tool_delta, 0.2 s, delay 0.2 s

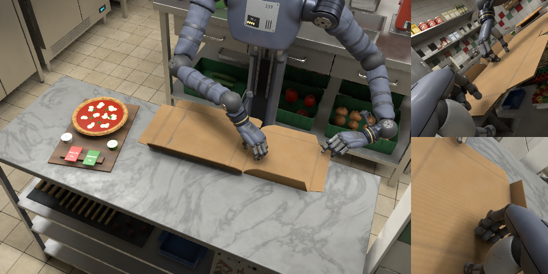R 188 1131 1011, -1 100 1, 82 1 -58, 45, tips 15 17 125, 21 78 125, 4 76 125, -12 77 122, -28 79 110. L 474 1144 1012, -60 78 -17, 76 62 20, 29, tips 15 -17 124, 15 -77 125, 6 -44 74, -10 -40 66, -21 -39 59. Base. Camera 1149, 1 72 69, 100 -1 0

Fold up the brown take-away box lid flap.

R500495518505500500503t501501499i499505501m500502501l500500500 L502477513499500500501t500500500i500500500m500500500r500500501l500500500 B500500500
